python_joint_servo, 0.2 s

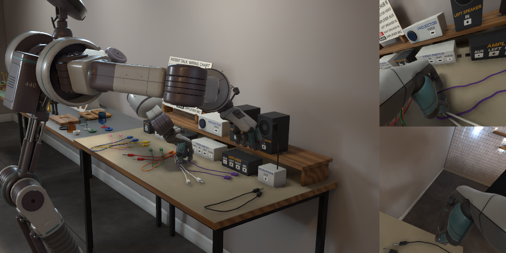R joints 117 79 -113 123 -131 97 -38, 577 -512 1040, 26 0 -97, -1 -100 0, 20, tips 24 30 133, 25 87 135, 9 54 93. L joints 102 26 -124 105 -147 69 -43, 674 25 811, 9 -18 -98, -89 -46 0, 10, tips 24 -37 133, 26 -79 135, 8 -55 93. Torso joints 522. Base. Camera -589 -1731 1571, 57 78 -26, 81 -59 0
right.servo_j([2.036, 1.372, -1.965, 2.150, -2.281, 1.689, -0.668])
right.gripper.move(0.020)
right.move_thumb(0.024, 0.030, 0.133)
right.move_index(0.025, 0.087, 0.135)
right.move_middle(0.009, 0.054, 0.093)
left.servo_j([1.775, 0.447, -2.167, 1.838, -2.570, 1.202, -0.757])
left.gripper.move(0.010)
left.move_thumb(0.024, -0.037, 0.133)
left.move_index(0.026, -0.079, 0.135)
left.move_middle(0.008, -0.055, 0.093)
torso.move(0.522)
base.move(0.000, 0.000, 0.000)

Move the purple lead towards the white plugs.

right.move_thumb(0.024, 0.029, 0.133)
left.servo_j([1.775, 0.447, -2.166, 1.838, -2.570, 1.203, -0.756])
left.gripper.move(0.006)
left.move_thumb(0.024, -0.042, 0.133)
left.move_index(0.027, -0.075, 0.135)
